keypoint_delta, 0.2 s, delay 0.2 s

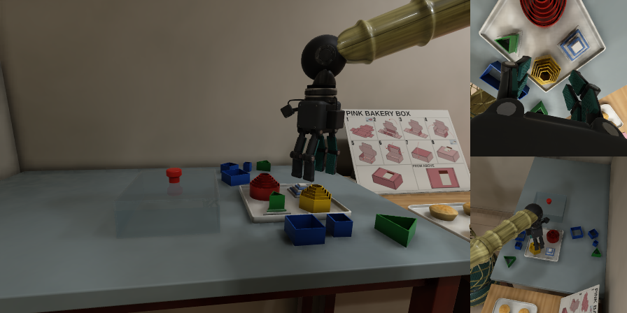R 177 142 528, 0 100 1, 78 -1 63, 71. Camera 233, 0 21 98, 100 -1 0

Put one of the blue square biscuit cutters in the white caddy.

R471493577529499524459500482
